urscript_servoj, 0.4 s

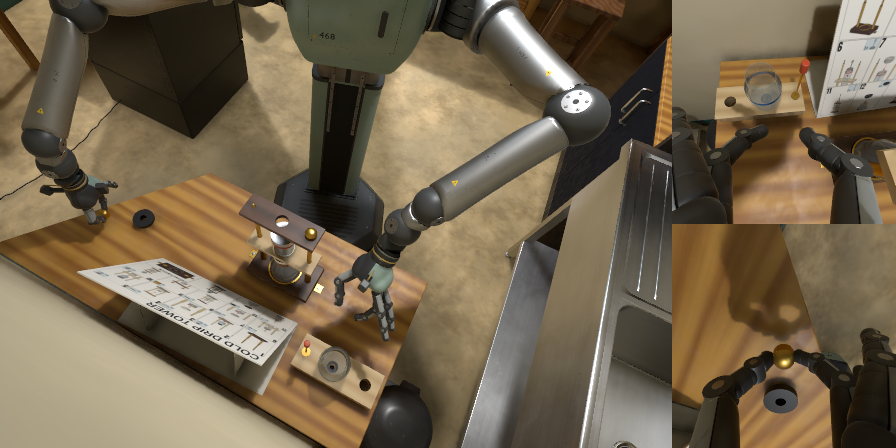R joints 84 68 -122 66 -53 12 -102, 459 -618 45, 1 0 -100, -96 -28 -1, 19, tips 0 -20 144, 23 88 140, 0 17 146, -23 88 140. L joints 100 32 -129 101 -21 -22 -149, 655 90 175, 57 -31 -76, -49 -87 -1, 35, tips 0 27 144, 23 -102 129, 0 -26 147, -23 -102 129. Torso joints 793. Base. Camera 900 13 1039, -46 2 -89, -13 99 9
servoj([1.4596, 1.1812, -2.1380, 1.1572, -0.9183, 0.2078, -1.7880]) # right
rq_move(216) # right
set_thumb([0.000, -0.020, 0.144]) # right
set_index([0.023, 0.088, 0.140]) # right
set_middle([0.000, 0.017, 0.146]) # right
set_ring([-0.023, 0.088, 0.140]) # right
servoj([1.7373, 0.5624, -2.2573, 1.7654, -0.3722, -0.3833, -2.6052]) # left
rq_move(184) # left
set_thumb([0.000, 0.027, 0.144]) # left
set_index([0.023, -0.102, 0.129]) # left
set_middle([0.000, -0.026, 0.147]) # left
set_ring([-0.023, -0.102, 0.129]) # left
set_torso([0.793])
set_base([0.000, 0.000, 0.0000])

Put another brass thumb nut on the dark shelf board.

servoj([1.6306, 1.2733, -2.0784, 1.4433, -1.1133, 0.0687, -1.7384]) # right
rq_move(246) # right
set_thumb([0.000, -0.011, 0.141]) # right
set_index([0.023, 0.084, 0.143]) # right
set_middle([0.000, 0.002, 0.140]) # right
set_ring([-0.023, 0.080, 0.144]) # right
servoj([1.7369, 0.5624, -2.2573, 1.7645, -0.3719, -0.3825, -2.6055]) # left
rq_move(183) # left
set_thumb([0.000, 0.028, 0.144]) # left
set_middle([0.000, -0.026, 0.146]) # left
set_ring([-0.023, -0.102, 0.130]) # left
set_base([0.000, 0.000, 0.0001])
